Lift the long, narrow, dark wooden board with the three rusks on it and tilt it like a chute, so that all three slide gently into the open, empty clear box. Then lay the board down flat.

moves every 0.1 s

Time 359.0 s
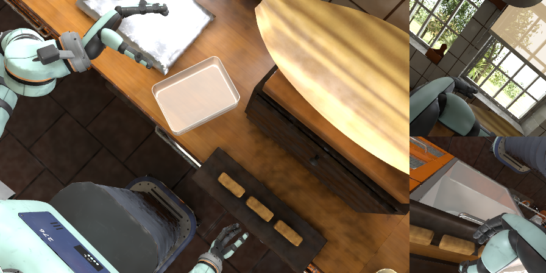C580 R522759227579506561474593524041t513512605i518567605m503567605e497720126 L478640314597508479479495402081t513510603i518411604m503411605e393692331

R495524494496493480500
R497525496495492480500
R499526498495492480500
R500523499496494483500
R501517500497495488500
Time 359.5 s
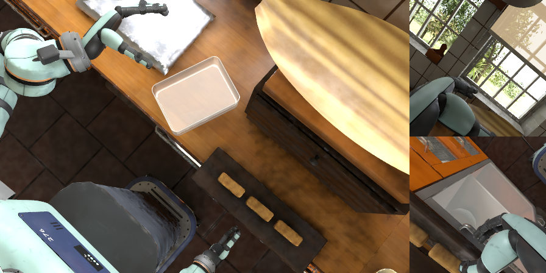C580 R520773225569484571507599515041t513512605i518567605m503567605e489725128 L478640314597508479479495402081t513510603i518411604m503411605e393692331

R500509500498497493500
hold
hold
hold
R508497506500499501500t500506500i500495500m500495500
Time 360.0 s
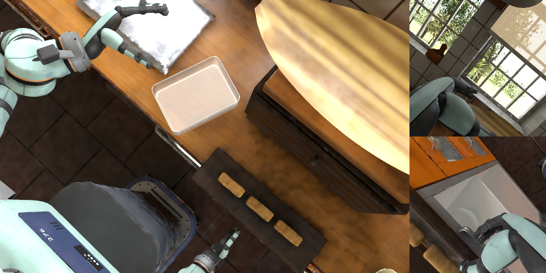C580 R521775226565482573513598513041t513513605i518566605m503566605e489726129 L478640314597508479479495402081t513510603i518411604m503411605e393692331

R516496512
R519497517500499500500i500495500m500495500
R520498520500499500500t500505500i500495500m500495500
R517498518t500504500i500495500m500495500
R512498514t500504500i500496500m500495500
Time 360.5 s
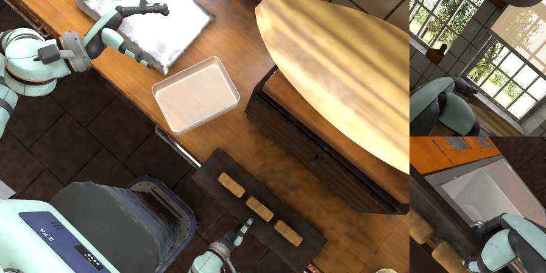C580 R531775235564482574512598514025t513520605i518558605m504558605e497728136 L478640314597508479479495402081t513510603i518411604m503411605e393692331

R505498507t500505500i500495500m500495500
Rt500505500i500495500m500495500
Rt500505500i500495500m500495500
Rt500505500i500499500m500499500
Rt500505500
R499498500t500506498i500495498m500496498
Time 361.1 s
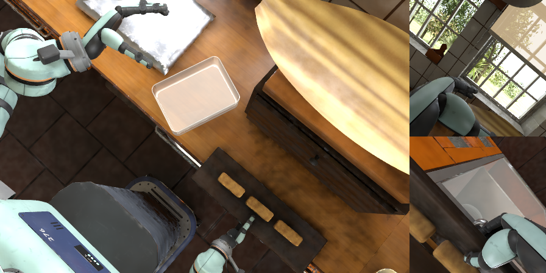C580 R532775237564482574512598514016t513526605i518555605m503555606e498728137 L478640314597508479479495402081t513510603i518411604m503411605e393692331

Rt501515494i499488496m500492497
Rt502523490i499483494m500489496
Rt503524490i499483494
Rt503524490
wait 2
R499494499
R499489499
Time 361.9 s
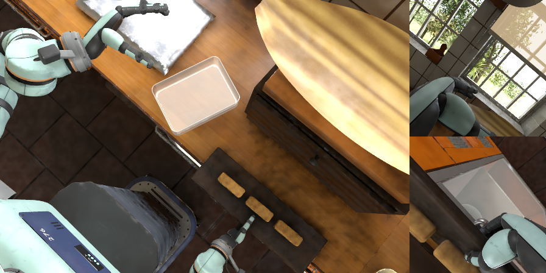C580 R532774236565483574511598513013t513528604i517553605m503553606e498728137 L478640314597508479479495402081t513510603i518411604m503411605e393692331

R499482500
R499477500
R499477500
R499481500
R499489501
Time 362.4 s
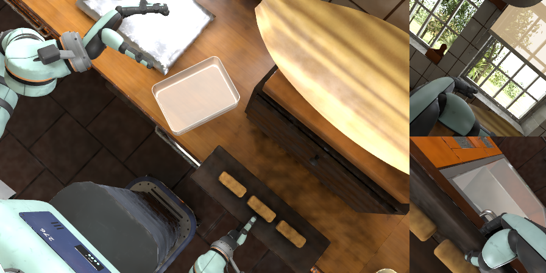C580 R532765237564483575511599513013t513528604i517553605m503553606e501725135 L478640314597508479479495402081t513510603i518411604m503411605e393692331

hold
R499497500
hold
R499496500
R498490501501501499500
R497482504501502498500
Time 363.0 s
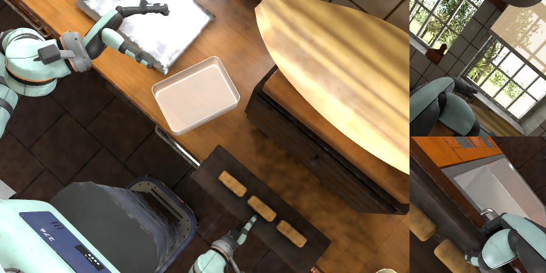C580 R532764237565483574512598513013t513528604i517553605m503553606e501725135 L478640314597508479479495402081t513510603i518411604m503411605e393692331

R494475509500505498500
R491470514500507497500
R488468520499508497500
R486469525499509497500
R485474528498510496500t501523490m501490496
